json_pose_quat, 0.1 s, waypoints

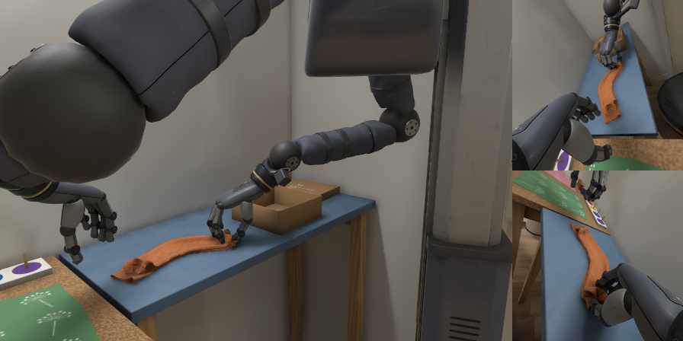R 335 -89 14, 12 6 -99, 90 42 13, 12, tips 16 39 121, 21 64 124, 4 68 124, -12 67 122, -28 69 110. L 463 186 98, 0 -11 -99, -2 99 -11, 55, tips 15 -12 124, 21 -82 125, 4 -82 125, -12 -83 122, -28 -85 109. Base. Camera -8 660 357, 34 -91 -22, -94 -34 -3
{"right": {"position": [0.335, -0.089, 0.014], "rotation": [0.035, 0.533, 0.843, 0.056], "gripper": 0.012, "thumb": [0.016, 0.039, 0.121], "index": [0.021, 0.064, 0.124], "middle": [0.004, 0.068, 0.124], "ring": [-0.012, 0.067, 0.122], "little": [-0.028, 0.069, 0.110]}, "left": {"position": [0.463, 0.186, 0.098], "rotation": [0.001, 0.011, -0.999, 0.054], "gripper": 0.055, "thumb": [0.015, -0.012, 0.124], "index": [0.021, -0.082, 0.125], "middle": [0.004, -0.082, 0.125], "ring": [-0.012, -0.083, 0.122], "little": [-0.028, -0.085, 0.109]}, "base": [0.000, 0.000, 0.000]}

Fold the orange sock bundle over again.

{"right": {"position": [0.336, -0.089, 0.014], "rotation": [0.035, 0.533, 0.843, 0.055], "gripper": 0.006, "thumb": [0.016, 0.041, 0.120], "index": [0.021, 0.060, 0.123], "middle": [0.004, 0.064, 0.123], "ring": [-0.012, 0.064, 0.122], "little": [-0.028, 0.067, 0.110]}, "left": {"gripper": 0.056, "thumb": [0.015, -0.011, 0.124], "index": [0.021, -0.083, 0.125]}}
